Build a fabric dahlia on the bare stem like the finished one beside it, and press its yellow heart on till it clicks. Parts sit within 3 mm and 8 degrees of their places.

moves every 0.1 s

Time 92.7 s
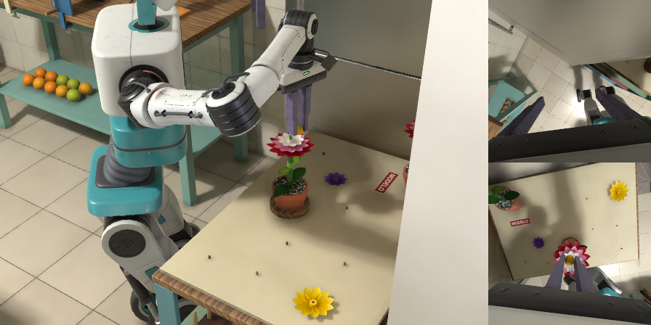C534 R527704582500600500420500440023e491650518 L507685711500600499511499401128e448637755

R500500500
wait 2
R496500502
R493501504
R492502505
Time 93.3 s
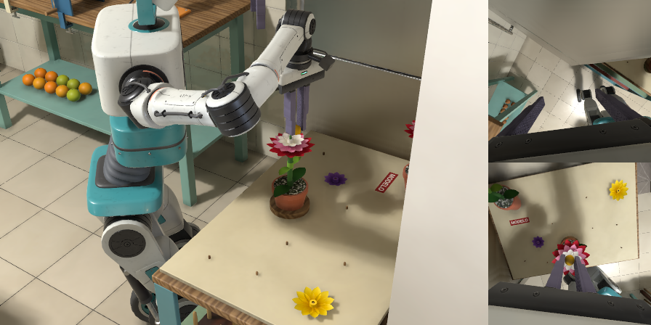C534 R526704583500600500420500440023e491650518 L507685711500600499511499401128e448637755

R492503504
R495504503
R498505501
R499507500
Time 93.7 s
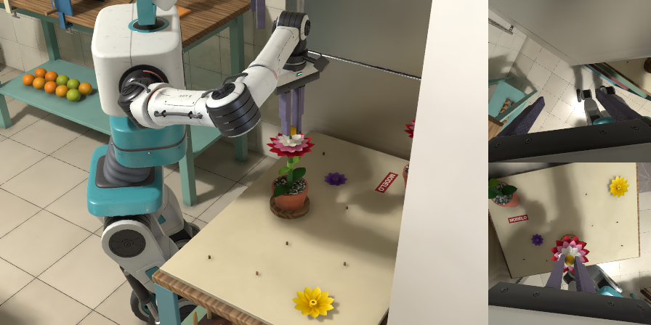C534 R523705585500600500420500440023e491651518 L507685711500600499511499401128e448637755

R500508500
R500509500
R500509500
R500507500
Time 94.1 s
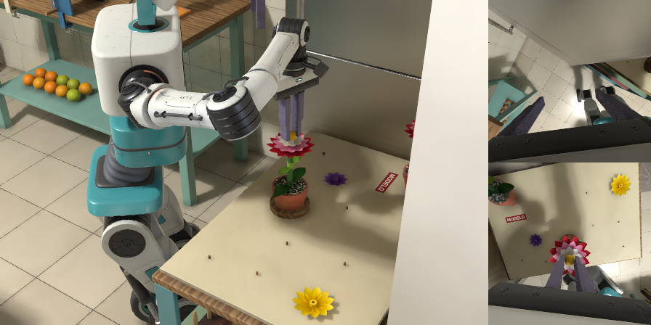C534 R523709584500600500420500440023e491652518 L507685711500600499511499401128e448637755

R500505500
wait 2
R501501500
R501498500
R500497501
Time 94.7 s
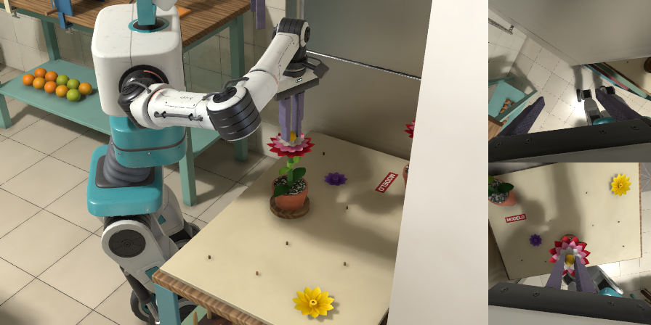C534 R523709584500600500420499440023e491652518 L507685711500600499511499401128e448637755

R500497501
hold
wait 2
R500500500
hold
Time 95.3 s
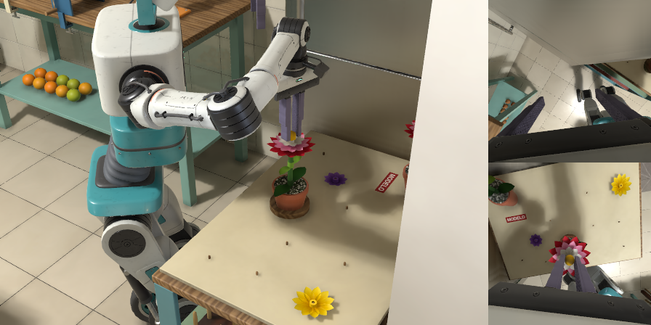C534 R523709585500600500420500440023e492652518 L507685711500600499511499401128e448637754

hold
hold
R500500500
hold
hold
hold
R500500500500500500519
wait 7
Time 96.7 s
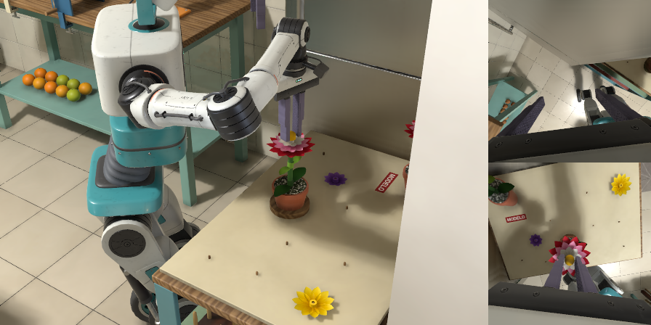C534 R523709585500600500420500440037e491652518 L507685711500600499511499401128e448637755

hold
hold
R500498500
R500491500
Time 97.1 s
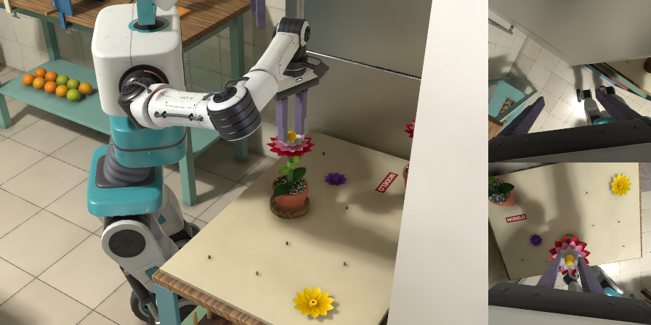C534 R523708585500600500420500440042e491652518 L507685711500600499511499401128e448637755

R498482501
R493473504
R487468508
R475475516
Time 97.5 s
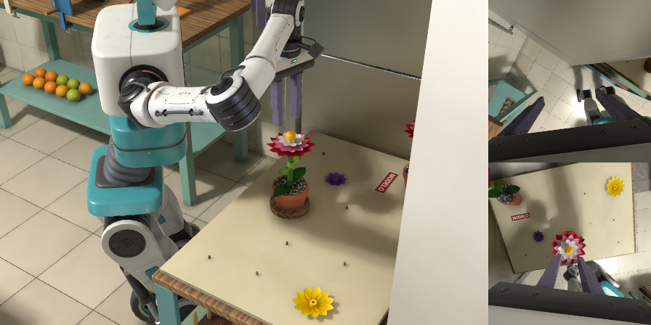C534 R519697587500600500420500440042e491648519 L507685711500600499511499401128e448637755

R466486522e500484509
R463495524e501485510
R465499523e502487511
R474501517
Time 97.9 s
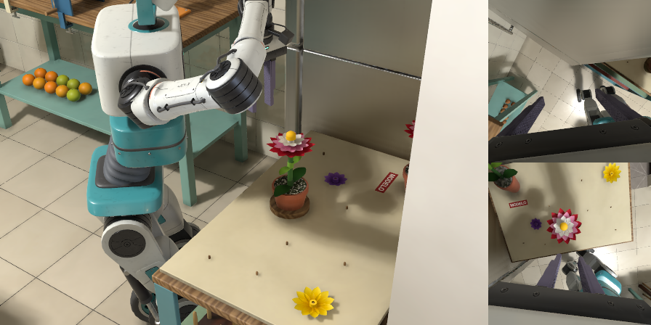C534 R504694597501600499420500440042e492641524 L507685711500600499511499401128e448637755

R484500510
R493500504
hold
hold
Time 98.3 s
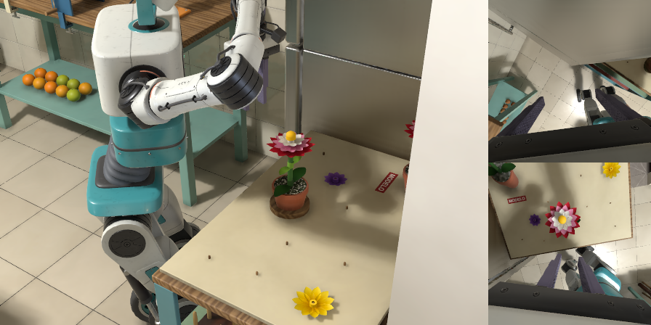C534 R501694599500600499420500440042e492640526 L507685711500600499511499401128e448637754

hold
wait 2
R501501500
hold
hold
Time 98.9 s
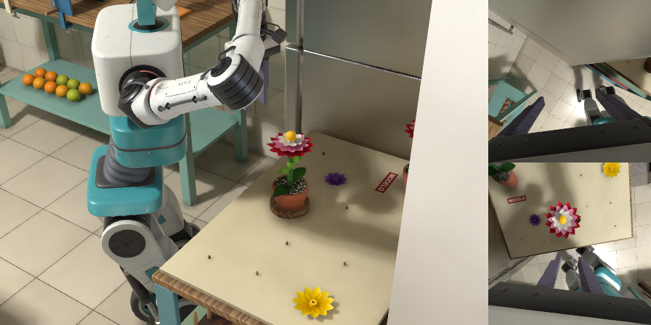C534 R501695599500600500420500440042e492640526 L507685711500600499511499401128e448637754

hold
hold
hold
hold
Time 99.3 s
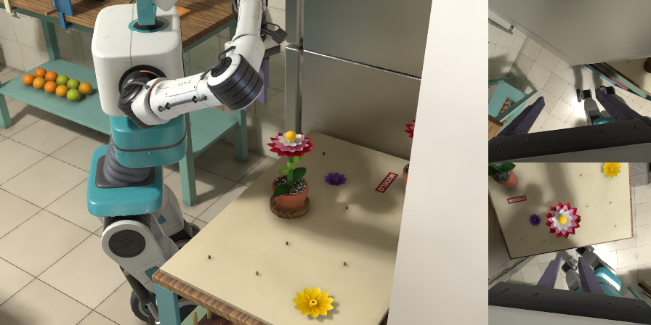C534 R501695599500600500420500440042e492640526 L507685711500600499511499401128e448637754

hold
hold
hold
hold
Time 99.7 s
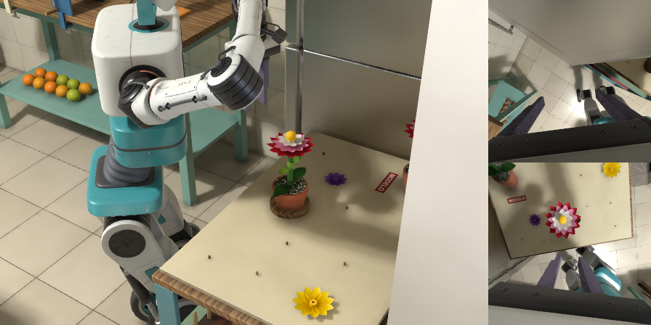C534 R501695599500600500420500440042e492640526 L507685711500600499511499401128e448637754

done
